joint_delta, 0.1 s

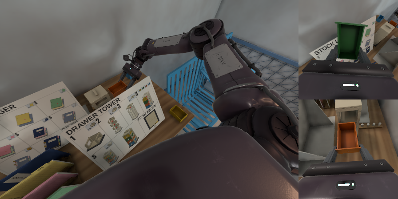R joints 96 30 -129 62 -20 64 -131, 588 -109 143, -20 74 -64, 96 26 0, 67. L joints 132 108 -110 107 -67 19 -113, 481 444 328, 67 -41 -61, -52 -85 0, 57. Torso joints 752. Base. Camera 119 -32 651, 49 -27 -83, -47 -88 0

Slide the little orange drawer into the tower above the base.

R436467502439529495493490 L500500500500500500500491 B500500500
